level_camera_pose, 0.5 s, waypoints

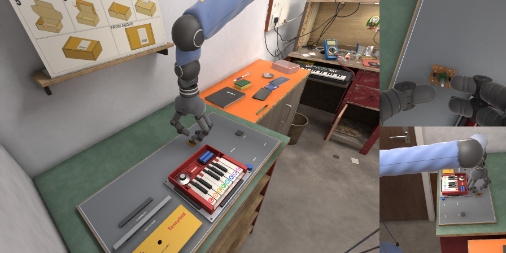R -13 466 555, 1 100 0, 92 -1 -40, 16, tips 0 -20 159, 15 18 160, -15 19 160. Camera 524, -3 60 80, 100 4 0
R497617389501600500592499460016t500500500i500500500m500500500

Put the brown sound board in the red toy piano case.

R496622388501600500592499461016t500500501
